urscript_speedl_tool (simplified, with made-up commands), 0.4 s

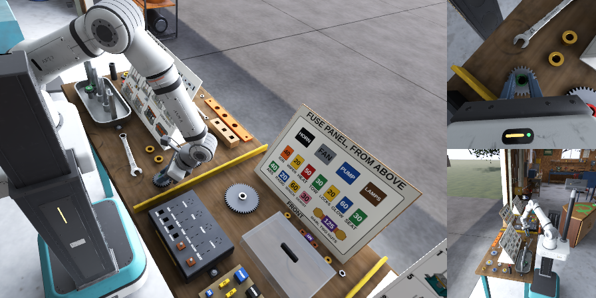R -109 748 577, -56 82 11, 19 -1 98, 25. Base. Camera 774, 9 71 70, 99 -13 0

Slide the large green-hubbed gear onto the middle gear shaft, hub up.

speedl(in_tool([0.151, 0.072, -0.070, 0.08, 0.00, -0.09]), a=5)
rq_move(255)
set_base([0.000, 0.000, 0.000])
